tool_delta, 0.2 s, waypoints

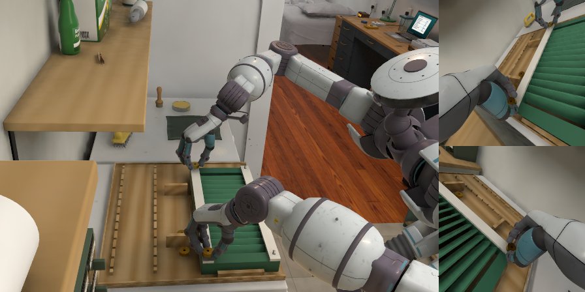R -25 743 1235, -4 100 -3, -93 -5 -37, 19, tips 20 38 153, 34 78 154, 9 78 154. L 30 743 825, -4 100 1, 83 4 -55, 18, tips 21 -40 152, 34 -76 154, 8 -80 154. Base. Camera 825, 3 48 88, 100 -7 0

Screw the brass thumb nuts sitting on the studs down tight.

R503501499499497538485t503508498i499498499m500497499 L500499500500502536485t501488496i499503499m500505498 B500500500
